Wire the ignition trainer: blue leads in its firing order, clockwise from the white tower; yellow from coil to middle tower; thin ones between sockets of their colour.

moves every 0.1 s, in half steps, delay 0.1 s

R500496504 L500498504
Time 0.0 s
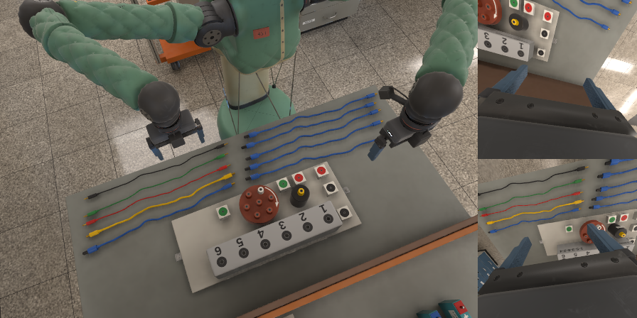C565 R447695349500600500591500541110e353651434 L584685341500600500591500542110e637650455

L500496504 B500498500
B499491499
B499483497
B498475496
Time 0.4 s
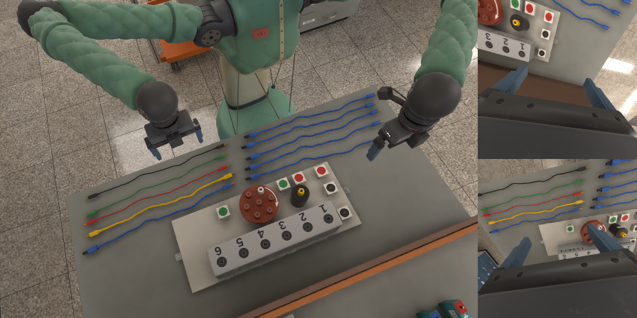C565 R445694349500600500591500541110e351651434 L582685341500600500591500541110e635650455

R496500500 B497468495
B497462494
B497457493
B496453493
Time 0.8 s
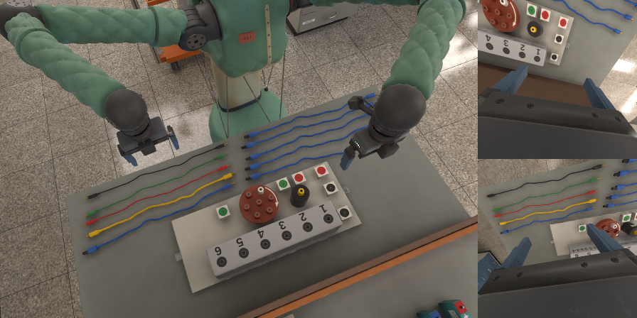C565 R427695344500600500592499540110e337651431 L563685334500600500592500540110e621649448

B496451493
B496452492
B496453492
B497455493
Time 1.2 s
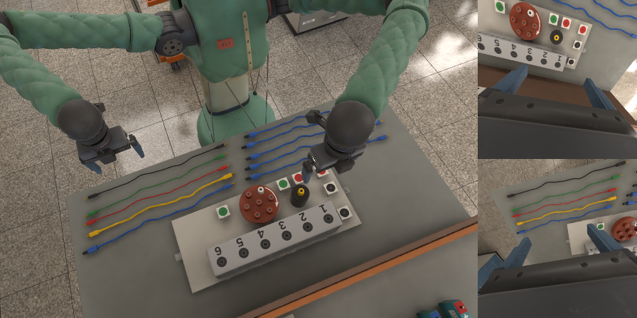C565 R403695339500600500593500537110e315651428 L539685325500600500593500538110e600649438

B497460493
B497465494
B498472496
B499479497
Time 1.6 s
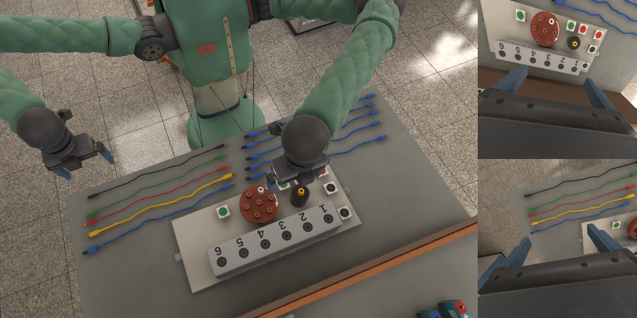C565 R384695335500600500593499536110e297650426 L519685319500600500593500536110e582650431

B499489498
hold
hold
hold
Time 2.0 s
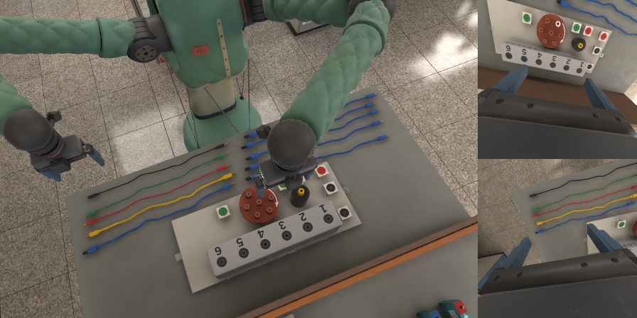C565 R379695334500600500594500535110e291650425 L515685318500600500593500536110e576650428

hold
hold
R498496502 L498496502
R502488504e509486489 L502490504e491502487
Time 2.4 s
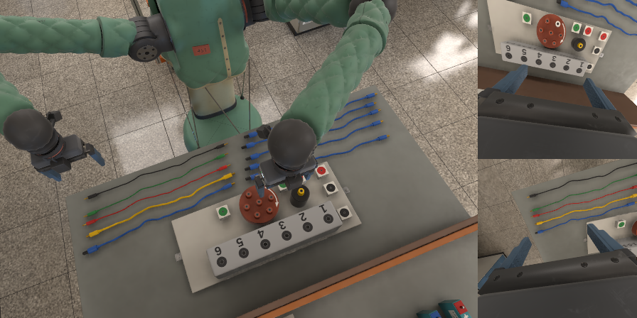C565 R379695334500600500594499535110e290651425 L514685318500600500593500536110e575650428

R504478506e509476489 L506478506e491490487
R504468506e507468487 L504468506e489480487
R502460504e507462487 L502460504e489472485
R500452502e509454487 L500452504e487466485
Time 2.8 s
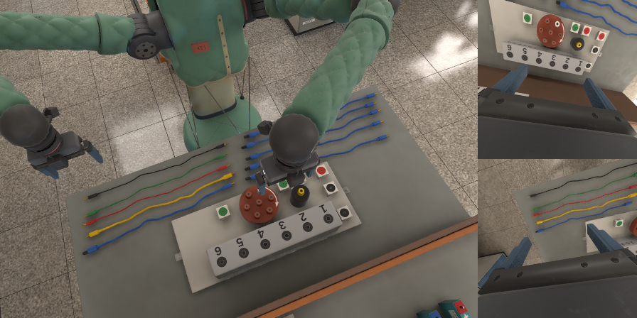C565 R380690335500600500594500535110e290647425 L515680318500600500593500536110e576646428

R498444502e511450489 L498446502e485464485
R500448504e511452489 L500448502e485466485
R502448504e511450489 L502450504e487466485
R502454504e509454487 L502456504e489468485
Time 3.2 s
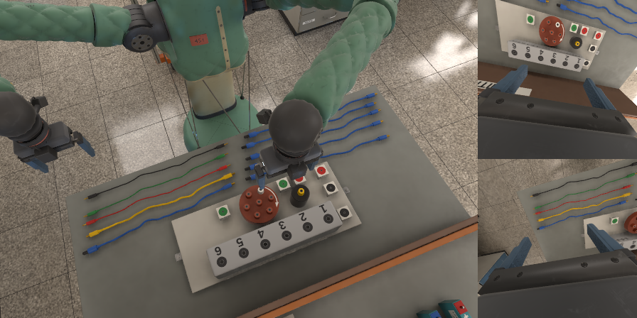C565 R379679334500600500594500535110e291637425 L515669318500600500593500536110e575636428

R502454504e509454487 L502456504e489468485
R500456504e509454487 L502456504e487466485
R500456504e509454487 L500456504e487466485
R500458504e509456487 L500456504e487468485
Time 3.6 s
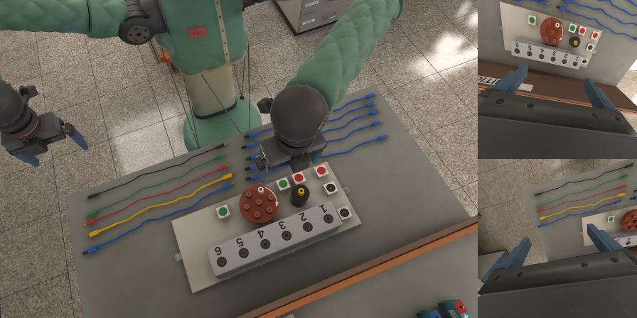C565 R379669334500600500594500535110e291628425 L515660318500600500593500536110e575627428

R502456504e509456487 L502456504e487470485
R502454504e509454487 L502456504e487470485
R502456504e509456487 L502458504e487470485
R502458504e509456487 L502458504e487470485
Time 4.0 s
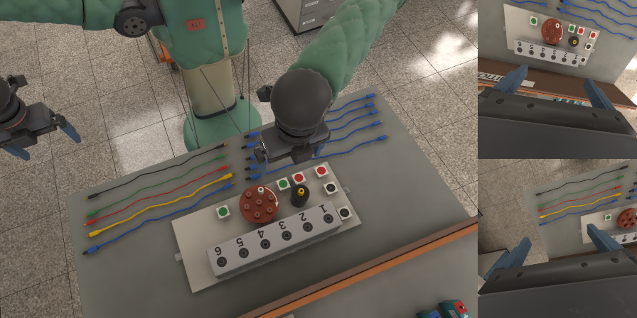C565 R379661335500600500594500535110e291619425 L515651318500600500593500536110e575618428

R500458504e509456487 L500458504e487470485
R500458504e509456487 L500458504e487470483
R500456504e509456487 L502456504e487470483
R502456504e509454487 L502456504e487468485
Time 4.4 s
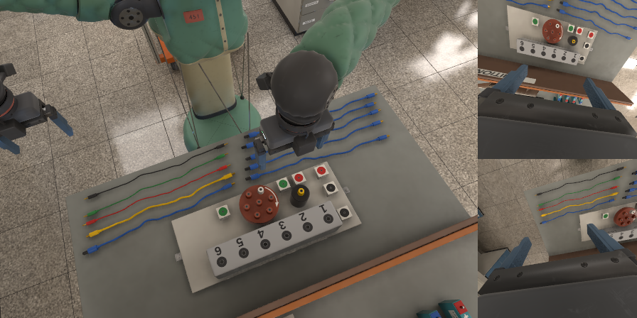C565 R379652334500600500594500535110e291610425 L515642318500600500593500536110e575609428

R502456504e511454485 L502458504e487468485
R502456504e509454485 L502456504e487468483
R502456504e509454485 L502458504e489468483
R500466504e507458486 L500466504e489472483
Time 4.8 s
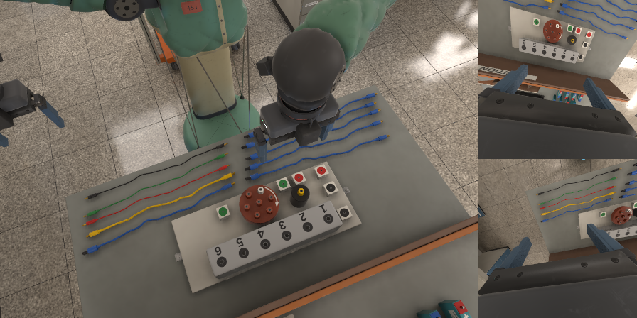C565 R379643334500600500594500535110e291601425 L515633318500600500593500536110e576600429

R500474504e509468485 L500474504e489480483
R500484504e509482487 L502486504e487496485
R502492504 L502494504
hold
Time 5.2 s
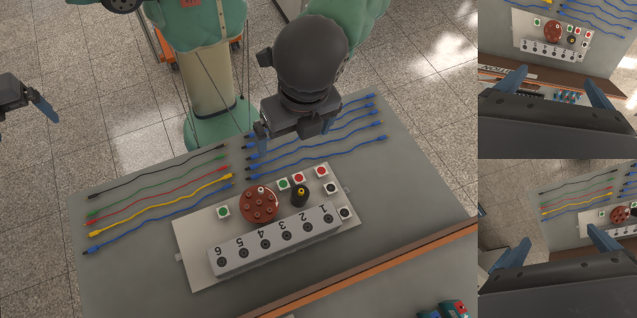C565 R379639334500600500594500535110e290595425 L515629318500600500593500536110e576594428

hold
hold
hold
R473500520504508502460 L502496506498496500460
R446506534508516503460 L500498506496490498460
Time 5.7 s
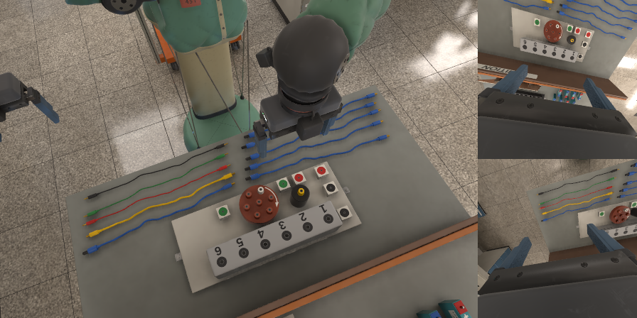C565 R379639334500600500594500535110e290595425 L515629318500600500593500536110e576594429

R423516541508522503460 L497506508492484497460
R413526544508526501460 L493514509490480497460
R422534537506526502460 L491524511492478497460
R435540524502524502500 L491532511492478495470
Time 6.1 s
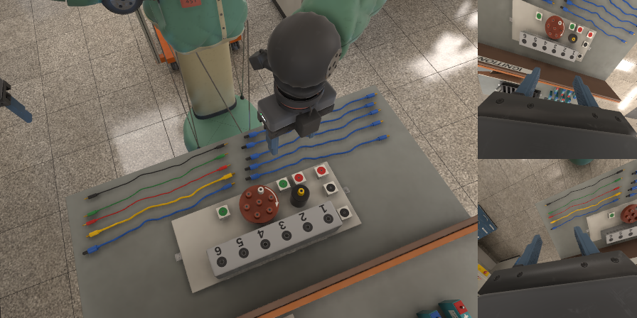C565 R364643342499600506598499520053e280608432 L514631319502600495589500546057e577592430

R447544516498522502500 L493538511492480495500
R462550508492520501500e472576508 L489544513492480495500
R474554500488520501500e481534521 L485550517492480495500
R478554497486518501500e492482537 L481550519492480495500
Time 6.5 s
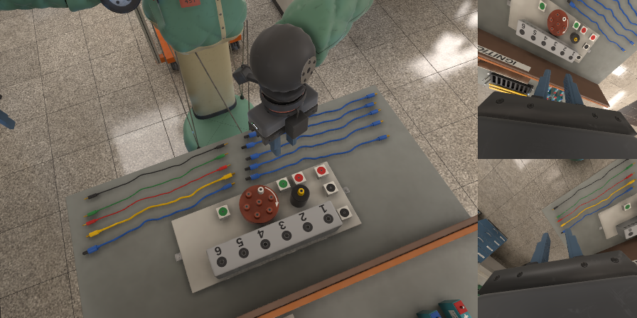C565 R352654345500600505600499504030e271628435 L511640320508599490580500560027e579592432

R479566491482518503500e496474536 L478562524491476493500e479502483
R485584481476522504500e495494522 L472580526491472491500e470502478
R490598471472522504500 L466594524489470491500e464506470
R494600462472522504500 L464598524489470489500e460508465
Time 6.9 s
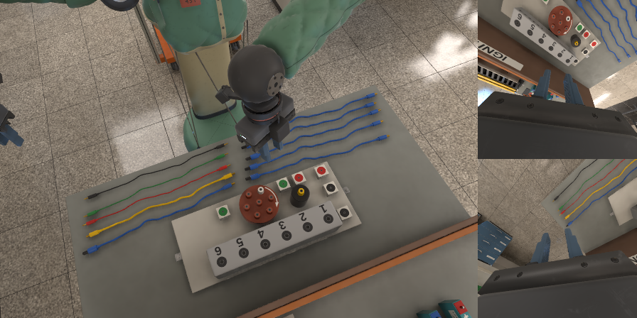C565 R348670342499600491599500488030e269624445 L506655325516598486568500573027e577591432

R495600462472524506500 L466598524491468489500e453510461
R498600464474524508500 L468596526493468488500
R500598464476526508500 L468594530493468486500
R500598464476528508500 L470594532493466484500
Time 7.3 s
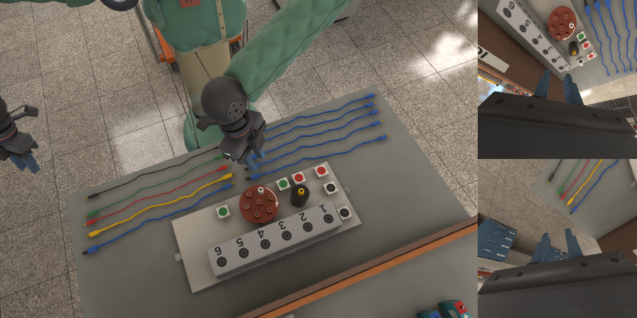C565 R346693333491596473596500471030e269625444 L498678329528595485548500587027e569591425

R502594464479528509500 L468594532493466484500e424522445
R503594460481530509500 L466596532493466484500e418528443
R507588455483532509500 L466594530495466484500e416538441
R509580455487532509500 L468588528497468486500e420546443
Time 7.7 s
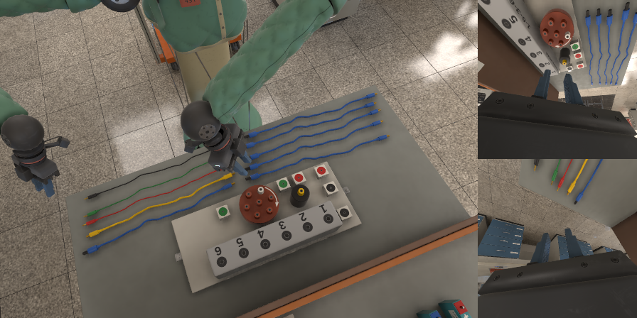C565 R346714324478590462587500451030e269640433 L491699336543590489524500597027e554594416

R515574455487532509500e529696428 L470586530499470486500e420552445
R521568453487534511500e545690429 L470586532499470486500e420560447
R527562448489534511500 L468586532499470486500e420568447
R530562446491534513500 L466588530501468486500e432590444
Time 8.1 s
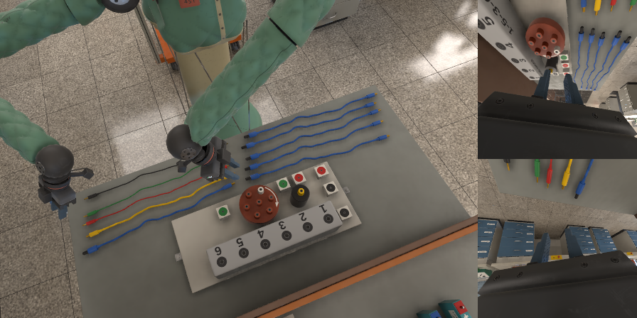C565 R348732314463584461573500431030e274676419 L483720341554584500501500600027e539603406

R532564446491534513500 L466594530501468486500e450618443
R535566448491532513500e583606428 L468598528503468486500e460636446
R529560454491526513500e570554431 L474592524503470486500e469638454
R522550466493520513500e556522440 L479582521503472488500e464620466
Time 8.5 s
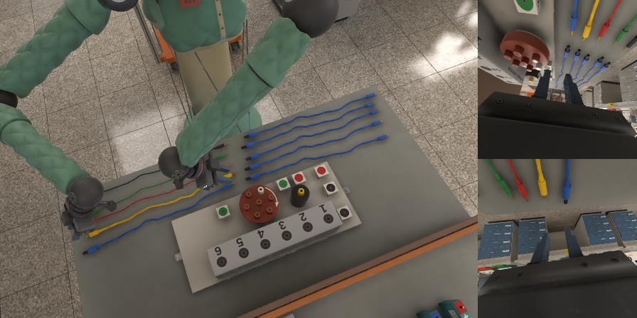C565 R355747301447578467553500415030e290703404 L476741347562577515476500597027e529624395

R517540481493514511500e543508453 L487566517503476490500e460592477
R509530491495508508500e530500466 L491550511501482492500
R504520498496502506500e521500477 L494534506502488496500
R502508502498500502500e513504487 L500516504
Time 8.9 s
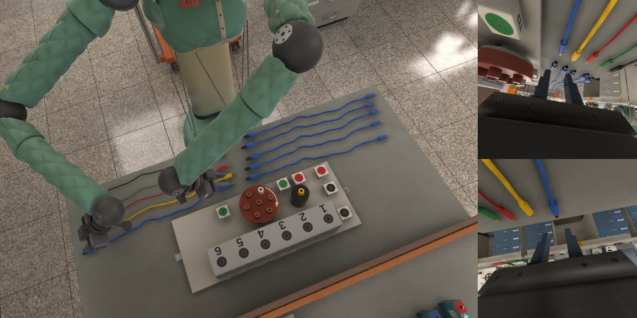C565 R358757295437571470543500410030e298704395 L472757350564571529459500591027e523642390

hold
hold
hold
L500496502
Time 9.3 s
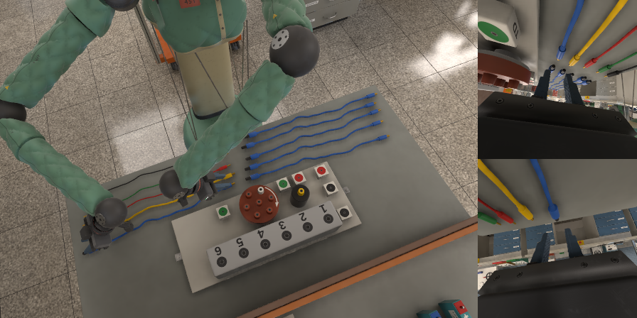C565 R358759295436571469543500410030e298703394 L472759350564571531457500590027e523644390

R500496502
R500494504 L500494504
R500492504 L500492504
L500494504
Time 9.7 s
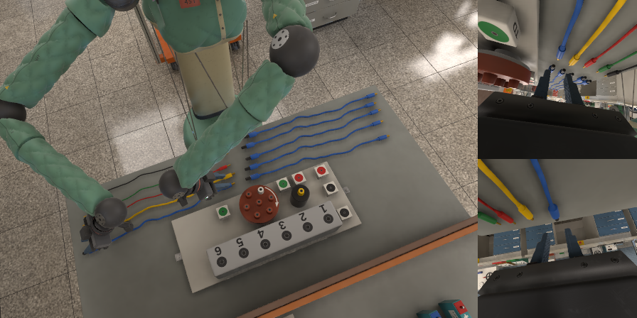C565 R358759295436571469543500410030e298703394 L472759350564571531457500590027e523644390

hold
hold
R500512502 L502514502500500498500
R500528500 L502530500
R500536500500498500500 L502536500e498562494
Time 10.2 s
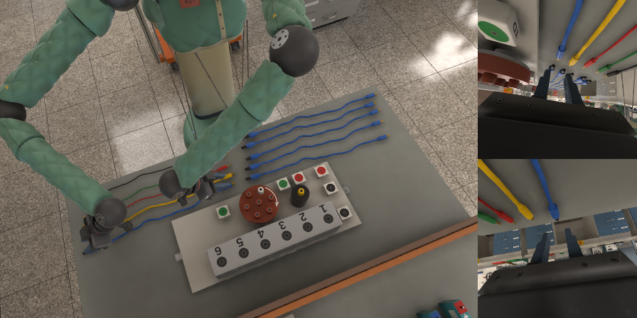C565 R358760295436571469543500410030e298704394 L472760350564570531457500590027e522645390

R500534500 L502538502e510576495
R502530502 L502534504498498500500e500562496
R502526504 L502528504
R500518504 L500518504
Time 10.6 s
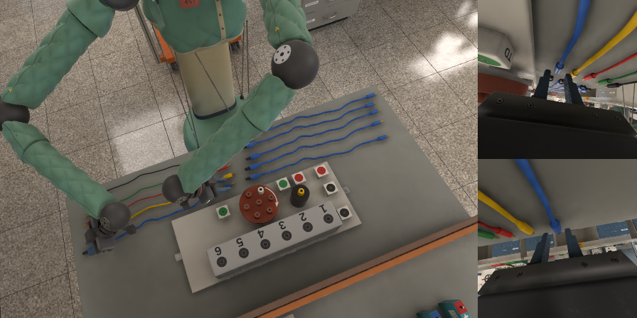C565 R358768295436571469544500410030e299707395 L472768350564570531456500590027e524655389

R500512504 L500514504
R500504502 L500506502
hold
hold
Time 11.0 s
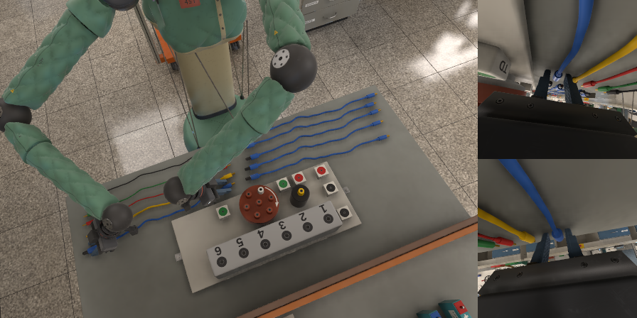C565 R358772295437571469544500410030e300708395 L472772350564570531456501590027e523658389

R502496502500500500470 L502500502500500502473
hold
hold
hold
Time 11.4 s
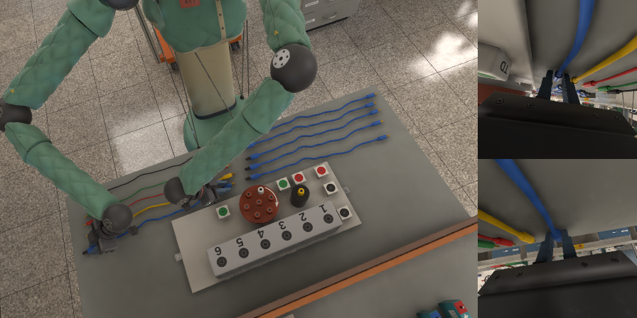C565 R358772295437571469544500410017e300708395 L472772350564570531456500590014e524658389

hold
hold
R506480502502500494500 L504476504496496506500
R516464499505498488500 L508452505491490515500
R538450497511498479500 L518432507487484523500
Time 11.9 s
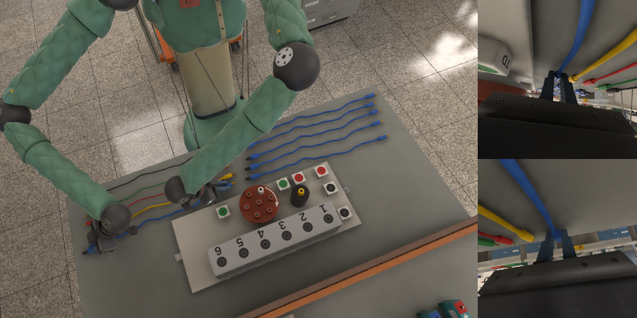C565 R359770294439573470544500410016e299707395 L472769350561573531454501589013e525656389

R562444496514500475500 L529426510486480525500
R584442490514500471500 L537430510484478527500
R597450488514500471500 L541442509484478525500
R601454487514500471500 L543450509483478523500
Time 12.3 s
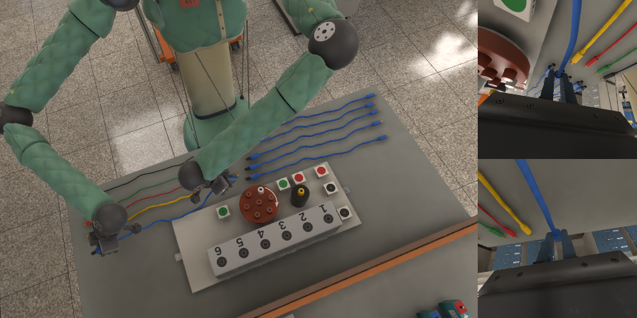C565 R373759293454586477545500411016e303706391 L479755351542586529442501581013e546645395

R608456489514498471500 L543456511481478523500
R608456491512496473500 L541462513481480523500
R608458493512496475500 L541468517481482521500
R610456493514496475500e571504449 L541470517477480522500e585490548
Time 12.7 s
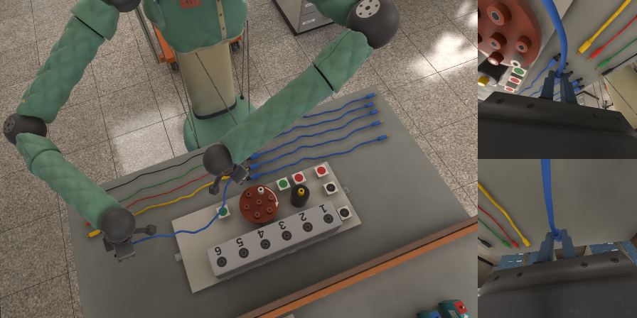C565 R397750290474596486547500411016e314710382 L488746353522595521430500571013e568638404

R604456495512494475500e565490450 L539476517475482522500e580494551
R602454497511492477500e559478452 L535478518475482522500e578500553
R602458501513490477500e565486454 L533480520473482522500
R600456503513490477500e569494457 L529482518471482520500
